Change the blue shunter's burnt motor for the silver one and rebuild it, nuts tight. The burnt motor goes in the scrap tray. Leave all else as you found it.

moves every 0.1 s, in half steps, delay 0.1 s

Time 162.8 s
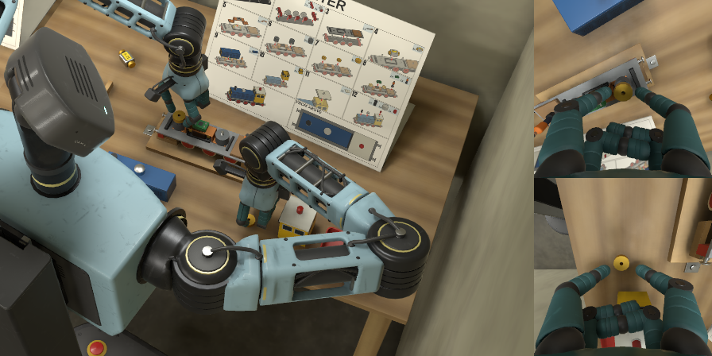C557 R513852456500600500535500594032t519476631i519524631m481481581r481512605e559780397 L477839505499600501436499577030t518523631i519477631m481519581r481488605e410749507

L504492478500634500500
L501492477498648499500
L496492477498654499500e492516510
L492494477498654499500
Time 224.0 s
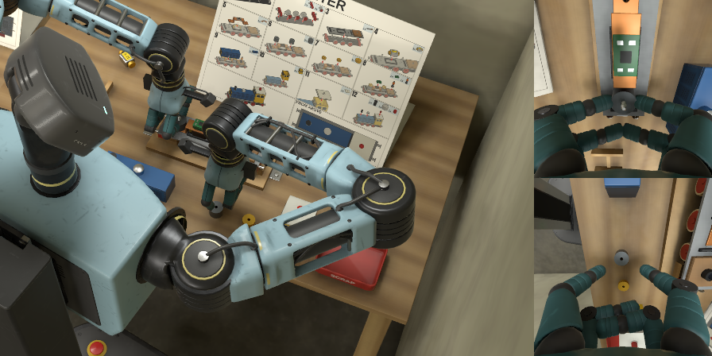C557 R497844461500600500535500594043t519470631i519530631m481481581r481512605e555772413 L469849504500600500467500406019t519518608i519483608m481494603r481506603e397770515

Li500510494m500498501r500502501
Lt500494497i500509495m500498501r500503501
Lt500495497m500497501r500503501
Li500508495r500502501
Lt500495498
Lt500493497i500510494m500501500r500499500
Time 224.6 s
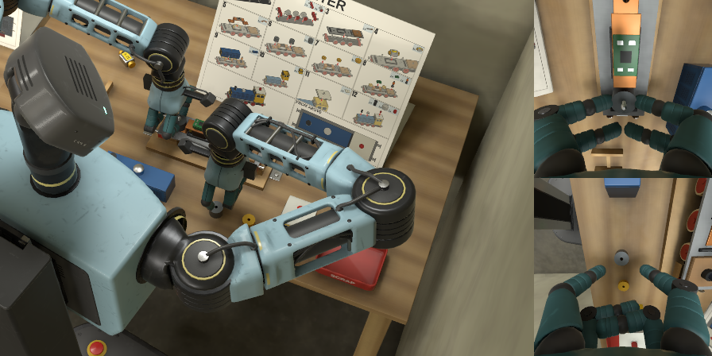C557 R497844461500600500535500594043t519470631i519530631m481481581r481512605e555772413 L469849504500600500467500406020t519518609i519483608m481491605r481509605e397770515

Lt500493496i500511493m500502499r500498499
L499494497m500503499
L499484497m500501499
L499474497t500493497i500510494
L498468499t500494497m500499501r500501501
L498470499i500509495m500498501
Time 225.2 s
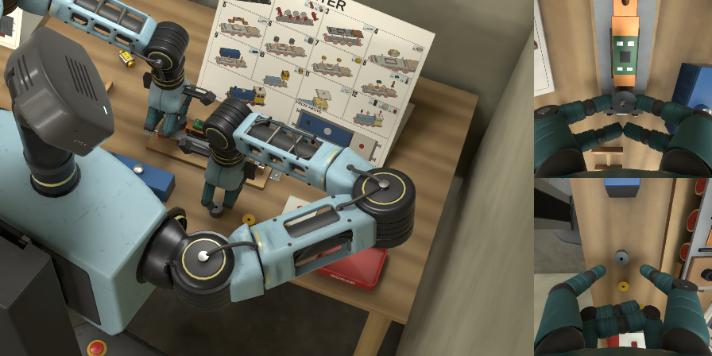C557 R497844461500600500535500594043t519470631i519530631m481481581r481512605e555772413 L469846504500600500467500406020t519518609i519483608m481492604r481508604e397769515

Lt500495497i500508495r500502501
L499490497m500498501
hold
Li500509495
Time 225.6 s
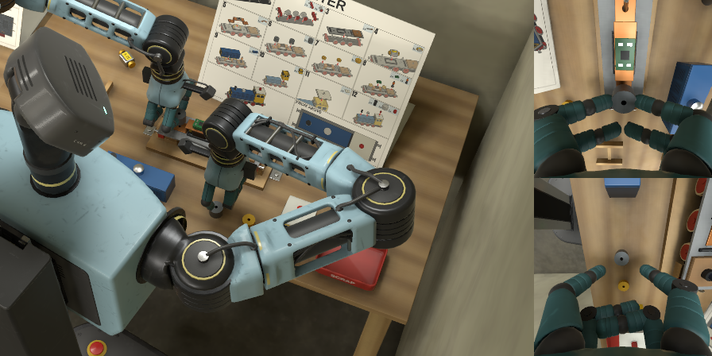C557 R497844461500600500535500594043t519470631i519530631m481481581r481512605e555772413 L469844504500600500467500406020t519519609i519482609m481490605r481510605e396768515

Lt500494497m500501500r500499500
Li500510494m500502499r500499499
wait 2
Lm500499500
hold
Li500509495m500499501r500501501
hold
Li500509494
hold
L498492499
L498480499
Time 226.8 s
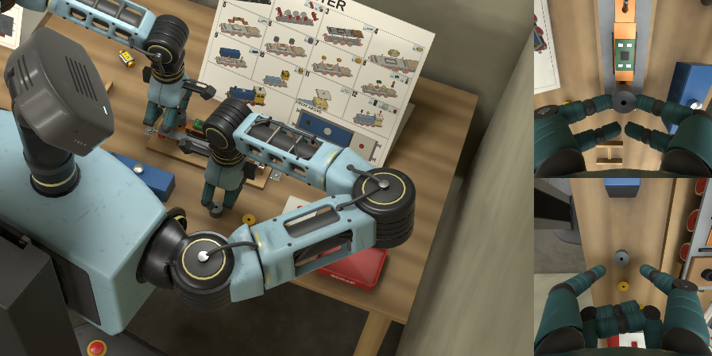C557 R497844461500600500535500594043t519470631i519530631m481481581r481512605e555772413 L469843504500600500467500406020t519519609i519482609m481490605r481510605e396768515

L493470508
L482466525
L464482548
L446508571
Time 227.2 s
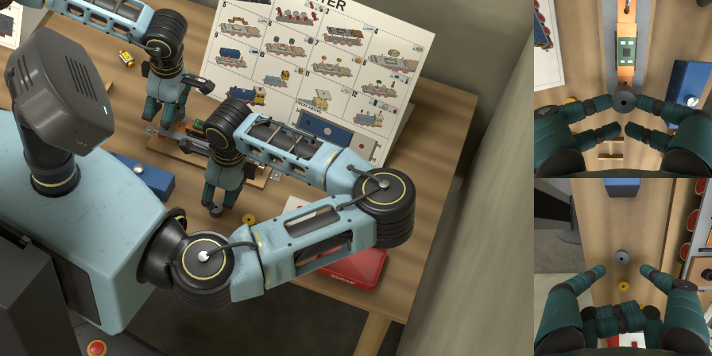C557 R498844461500600500535500594043t519470631i519530631m481481581r481512605e555772413 L468839506500600500466500406020t519519609i519483609m481490605r481510605e393766515

L439538584
L437564585
L446580573
L459586555503500499500
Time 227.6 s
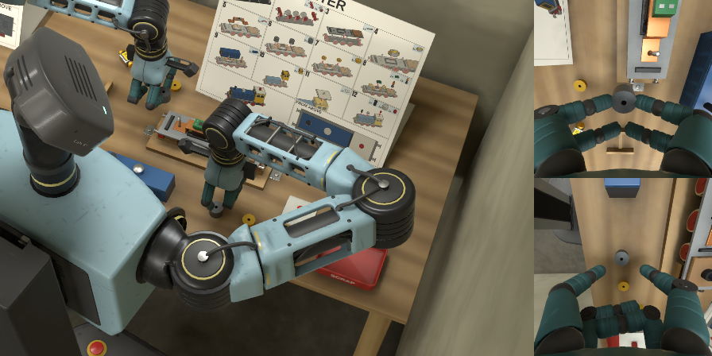C557 R497844461500600500535500594043t519470631i519530631m481481581r481512605e555772413 L459846519500600499467499406020t519519609i519483609m481490605r481510605e384771515

L474580535e497528501
L485566516e504524501
L494550504e510518502
L498536499
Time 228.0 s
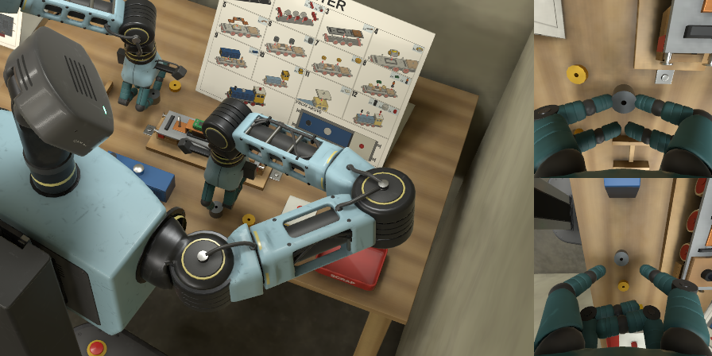C557 R497844461500600500535500594043t519470631i519530631m481481581r481512605e555772413 L454858525500600500467500406020t519519609i519483609m481490605r481510605e384775516

R499500497 L499524497
hold
hold
hold
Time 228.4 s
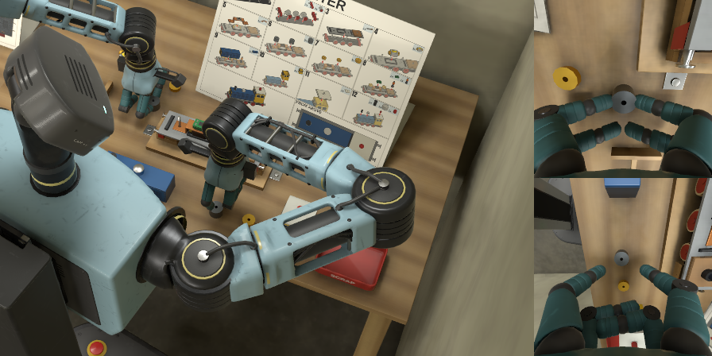C557 R497844461500600500535500594043t519470631i519530631m481481581r481512605e555771413 L454862525500600500466500406020t519519609i519483609m481490605r481510605e384776516

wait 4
Lt500497499i500505497
Lt500501500i500501500
Lt500502500i500498500m500498500r500502500
Lt500504500i500496500m500495500r500505500
Lt500507501i500492501m500487502r500512502
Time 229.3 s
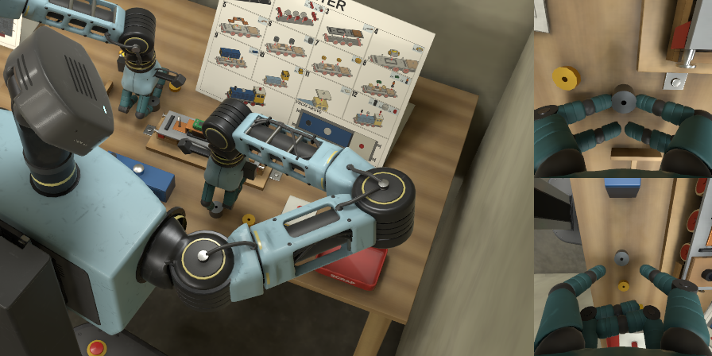C557 R497844461500600500535500594043t519470631i519530631m481481581r481512605e555771413 L454862525501600500467501406023t519520609i519481609m481490605r481511605e384776516

Li500492501m500487503r500512503
Lt500503500i500496500m500490503r500510503
Li500499500
Lm500497502r500504502
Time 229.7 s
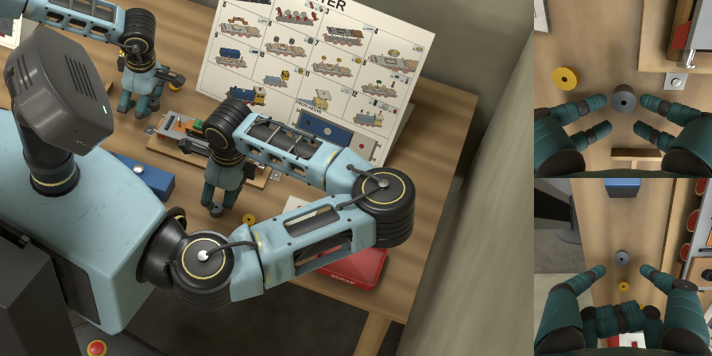C557 R497844461500600500535500594043t519470631i519530631m481481581r481512605e555771413 L454862525501600500467501406035t519526610i519474610m481478608r481522608e384776516

Lm500498501r500502501
L500492500
L500478500
L498462499
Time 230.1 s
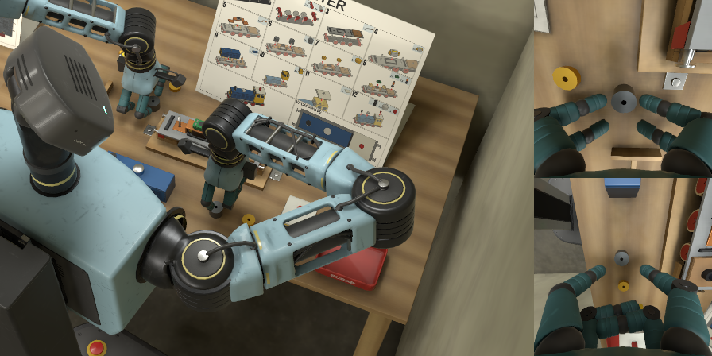C557 R497844461500600500535500594043t519470631i519530631m481481581r481512605e555771413 L454861525501600500467501406034t519525609i519475610m481475609r481525609e384776516

L499446497
L510432487
L529418470
L550414449
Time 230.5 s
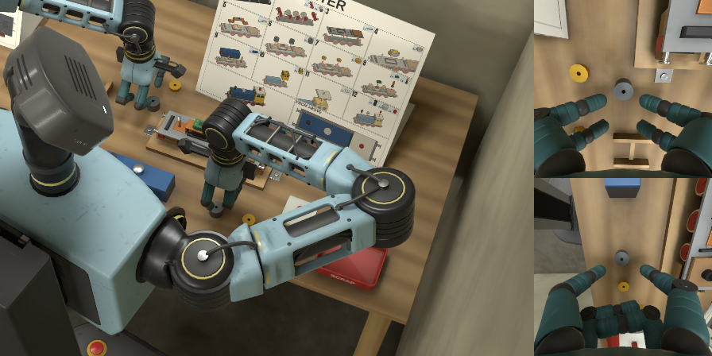C557 R497844461500600500535500594043t519470631i519530631m481481581r481512605e555771413 L455853524501600501467501406034t519525609i519475610m481475609r481525609e383773515

L571420429499500502500
L583436414
L590448408e594472492
L586462413
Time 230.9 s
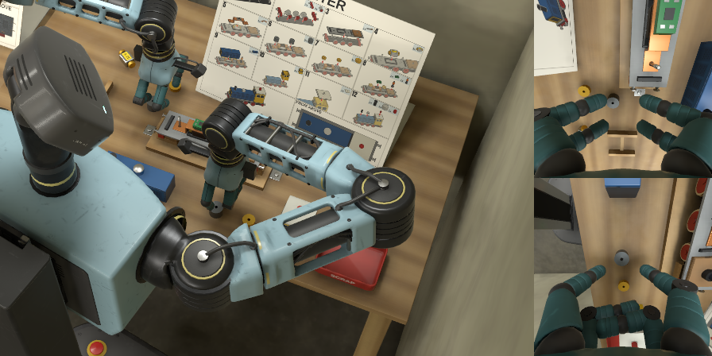C557 R497844461500600500535500594043t519470631i519530631m481481581r481512605e555771413 L468840512500600501467500406034t519525609i519475610m481475609r481525609e394767515

L572472425
L555482442
L538488457
L524494473
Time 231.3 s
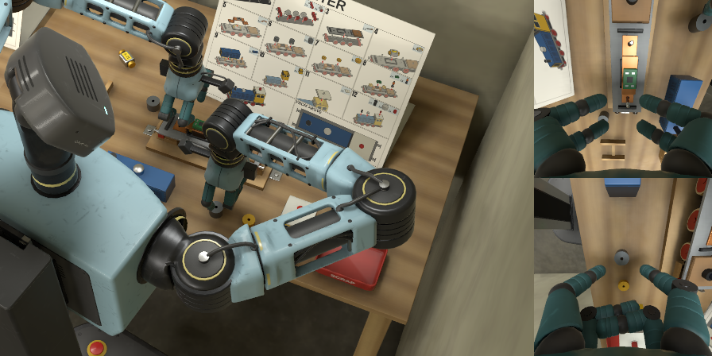C557 R498844460500600500535500594043t519470631i519530631m481481581r481512605e555772413 L479836501500600500467500406034t519525609i519475610m481475609r481525609e405765513

L513496484
hold
hold
hold
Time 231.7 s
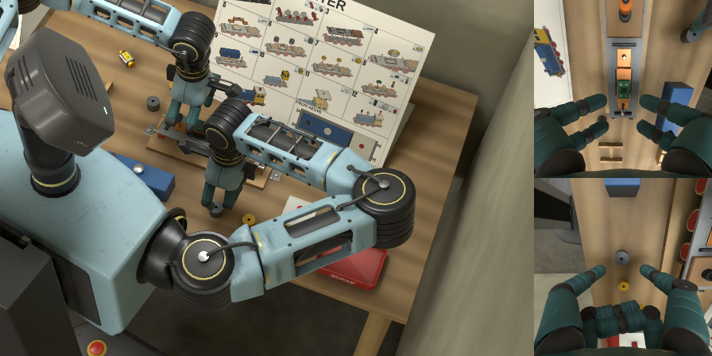C557 R497844460500600500535500594043t519470631i519530631m481481581r481512605e555772413 L481836499500600500467500406034t519525609i519475610m481475609r481525609e407765513

hold
hold
hold
L497500501
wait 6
L497510497t500498499i500502499m500503499r500497499
L497524497500502500500t500494497i500509496m500509496r500491496
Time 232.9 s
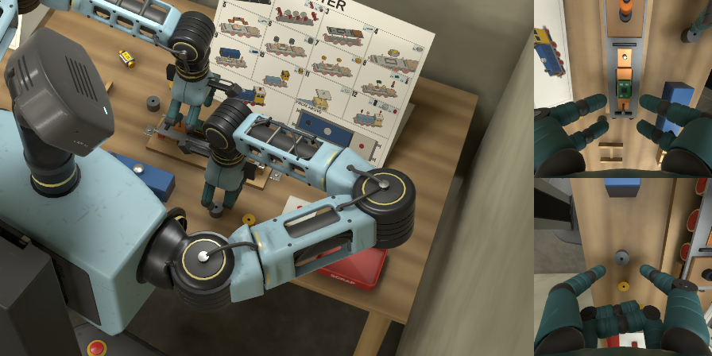C557 R497844460500600500535500594043t519470631i519530631m481481581r481512605e555772413 L481836500500600500467500406034t519525609i519475610m481475609r481525609e407765513

L497536497t500497499i500504498m500504498r500496498
L499544497t500500501i500500501m500499501r500501501
L499540497i500497502
L498534499
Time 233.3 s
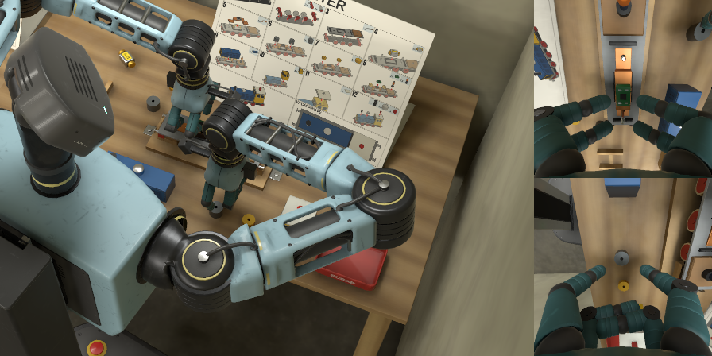C557 R497844461500600500535500594043t519470631i519530631m481481581r481512605e555772413 L481842499500600500466500406027t519522609i519479608m481479608r481521608e408767513

L498520499
hold
hold
hold
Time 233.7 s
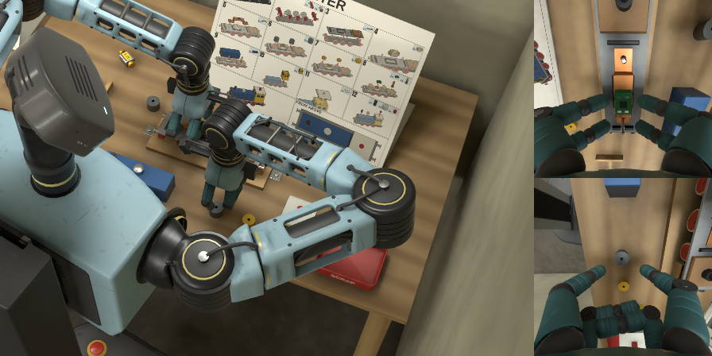C557 R497844461500600500535500594043t519470631i519530631m481481581r481512605e555772413 L481845499500600500466500406030t519523609i519477609m481477609r481523609e408769513

hold
Rt500496491i500502486m500518521r500488501 Lt500489500i500511500m500511500r500489500
Rt500502482i500499482m500544529r500463505 Lt500495497i500507496m500507496r500493496
Ri500498483m500544528 Lt500496500i500504500m500504500r500496500
Rt500505488i500496488 Lt500495500i500505500m500505500r500495500
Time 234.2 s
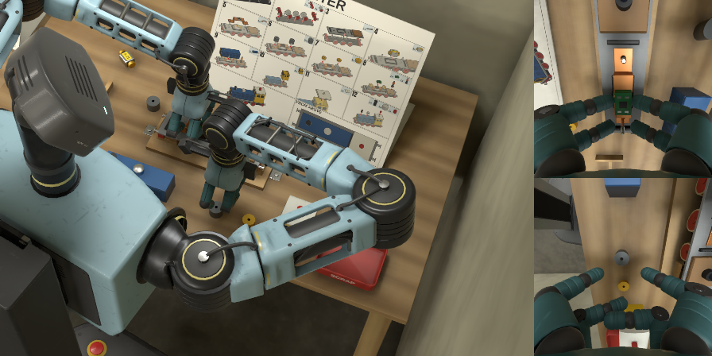C557 R497844460500600500535500594041t519472616i519529617m481507604r481485611e555772413 L481846499500600500466500406017t519517608i519484608m481484608r481516608e408770513

Rt500503494i500497493 Lt500496501i500499501m500504501r500497501
Lt500500501r500496501
Lt500495495i500510493m500508494r500492494
Lt500490491i500519486m500514488r500486488
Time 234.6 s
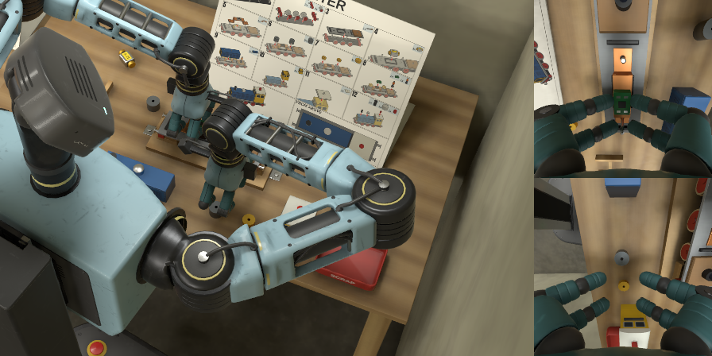C557 R497844460500600500535500594035t519474610i519526610m481524609r481475610e555772413 L481845499500600500466500406016t519515610i519483609m481487609r481513609e408769513

Lt500488489i500520483m500515485r500485485
Lt500489492i500516487m500508493r500491493
Lt500489493i500517488m500506497r500493497
Lt500490494i500516489m500505498r500494498
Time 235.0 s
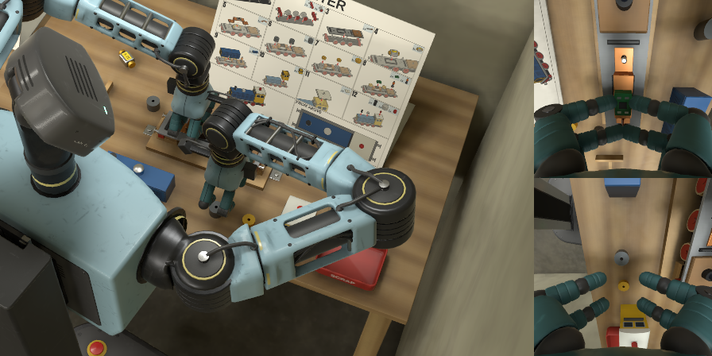C557 R497844460500600500535500594035t519475610i519525610m481525609r481475610e555772413 L481846499500600500466500406011t519514607i519486608m481494603r481505603e408770513

Lm500505498r500495498
Lt500491495i500515490
Li500513491m500504498r500497498
Lt500492495m500503498
Lt500492496i500511493m500502499r500498499
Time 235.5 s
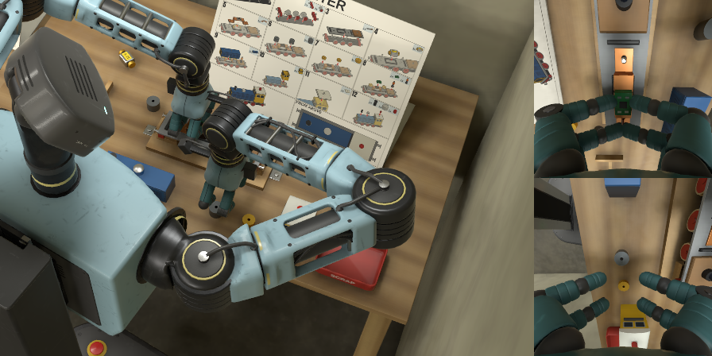C557 R497844461500600500535500594035t519475610i519525610m481525609r481475610e555772413 L481846499500600500466500406012t519514608i519486608m481494604r481505604e408770513

Lt500493496m500501499r500499499
Li500510493
Lt500494497i500510494m500501500r500500499
L498492499i500509494m500501500
L498480499
L498464499r500499500
L499452497m500500499
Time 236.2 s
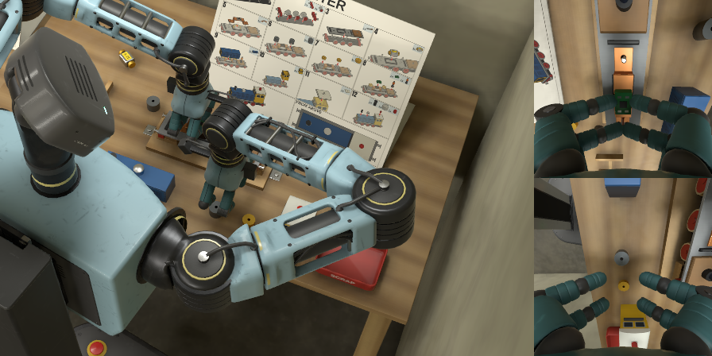C557 R497844461500600500535500594035t519475610i519525610m481525609r481475610e555772413 L481844500500600500466500406012t519514609i519486609m481493605r481507605e408768513

L489446500i500508495r500499500
L473446504
R496498505 L444456512t500494497m500500501r500500499
R493494517 L410470521e412482511
